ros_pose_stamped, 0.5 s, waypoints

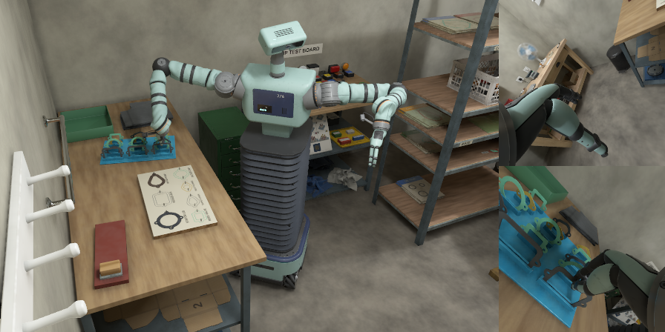R 233 -517 78, -11 -5 -99, -89 -44 12, 0, tips 13 34 105, 18 44 106, 3 45 105. L 322 458 224, 0 0 -100, -100 0 0, 81, tips 13 10 103, 18 -89 104, 3 -89 105. Base. Camera 1857 388 1126, -81 -23 -54, -28 96 1
right_pose: {position: {x: 0.2333, y: -0.5166, z: 0.0784}, orientation: {x: 0.848, y: -0.527, z: -0.032, w: 0.052}}
right_gripper: {position: 0.0000}
right_thumb: {thumb_x: 0.0129, thumb_y: 0.0338, thumb_z: 0.1048}
right_index: {index_x: 0.0178, index_y: 0.0443, index_z: 0.1059}
right_middle: {middle_x: 0.0032, middle_y: 0.0447, middle_z: 0.1053}
left_pose: {position: {x: 0.3221, y: 0.4583, z: 0.2236}, orientation: {x: 0.707, y: -0.708, z: -0.001, w: 0.000}}
left_gripper: {position: 0.0806}
left_thumb: {thumb_x: 0.0127, thumb_y: 0.0103, thumb_z: 0.1033}
left_index: {index_x: 0.0178, index_y: -0.0890, index_z: 0.1043}
left_middle: {middle_x: 0.0034, middle_y: -0.0895, middle_z: 0.1053}
base: {forward: 0.0000, left: 0.0000, turn_left: 0.000}

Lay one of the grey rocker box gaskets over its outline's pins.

right_pose: {position: {x: 0.2339, y: -0.5162, z: 0.1308}, orientation: {x: 0.848, y: -0.527, z: -0.032, w: 0.052}}
right_thumb: {thumb_x: 0.0140, thumb_y: 0.0484, thumb_z: 0.0990}
right_index: {index_x: 0.0167, index_y: 0.0373, index_z: 0.1021}
right_middle: {middle_x: 0.0040, middle_y: 0.0392, middle_z: 0.1028}
left_pose: {position: {x: 0.3220, y: 0.4583, z: 0.2238}, orientation: {x: 0.707, y: -0.708, z: -0.001, w: 0.000}}
base: {forward: -0.0001, left: -0.0001, turn_left: 0.000}
